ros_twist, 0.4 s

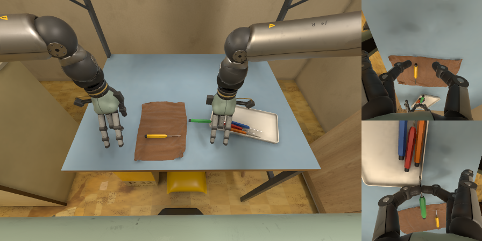R 478 -147 52, -7 0 -100, -99 11 7, 0, tips 0 -9 129, 23 87 141, 0 5 131, -23 82 143. L 465 207 93, 0 -14 -99, 100 0 0, 43, tips 0 32 145, 23 -103 129, 0 -29 147, -23 -103 129. Base. Camera 127 0 573, 57 -1 -82, -1 -100 0

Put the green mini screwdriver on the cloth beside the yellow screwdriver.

right_twist: {linear: {x: -0.027, y: 0.224, z: -0.008}, angular: {x: 0.00, y: 0.03, z: 0.19}}
right_gripper: {position: 0.000}
right_thumb: {thumb_x: 0.000, thumb_y: 0.000, thumb_z: 0.000}
right_index: {index_x: 0.000, index_y: 0.000, index_z: 0.000}
right_middle: {middle_x: 0.000, middle_y: 0.000, middle_z: 0.000}
right_ring: {ring_x: 0.000, ring_y: 0.000, ring_z: 0.000}
left_twist: {linear: {x: 0.000, y: 0.001, z: 0.000}, angular: {x: 0.00, y: 0.00, z: 0.00}}
left_gripper: {position: 0.044}
left_thumb: {thumb_x: 0.000, thumb_y: 0.000, thumb_z: 0.000}
left_index: {index_x: 0.000, index_y: 0.000, index_z: 0.000}
left_middle: {middle_x: 0.000, middle_y: 0.000, middle_z: 0.000}
left_ring: {ring_x: 0.000, ring_y: 0.000, ring_z: 0.000}
cmd_vel: {linear: {x: 0.000, y: 0.000}, angular: {z: 0.000}}
